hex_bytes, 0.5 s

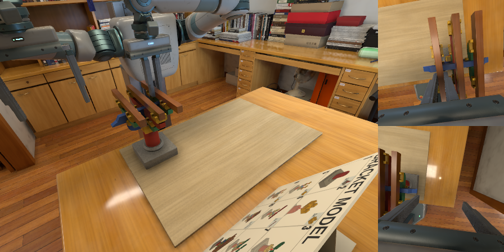R -342 187 401, 0 100 0, -83 0 -56, 128. L -128 240 574, -1 100 0, -83 0 -56, 17. Base. Camera 1223, -4 56 83, 100 7 0

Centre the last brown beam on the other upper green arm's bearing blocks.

8008008008008008000008087FD8038037FD81BC7B800800800
